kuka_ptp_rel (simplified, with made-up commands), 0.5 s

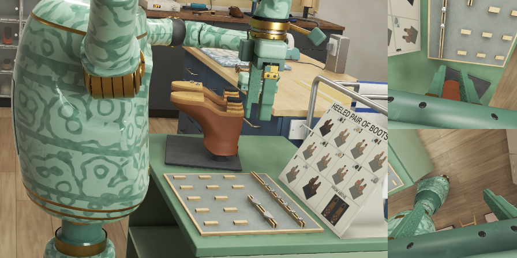R joints 13 130 10 121 164 -100 61, 319 -352 432, 0 0 -100, 0 -100 0, 110. L joints 86 66 -80 99 123 -113 -14, 464 382 222, -2 0 -100, -99 -10 1, 25. Torso joints 367. Base. Camera 84 -1454 702, 11 95 -28, 99 -8 10

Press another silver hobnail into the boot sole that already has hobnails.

L: PTP_REL {A1 -9.46, A2 -14.77, A3 -1.06, A4 -13.80, A5 -13.49, A6 11.51, A7 -1.42}
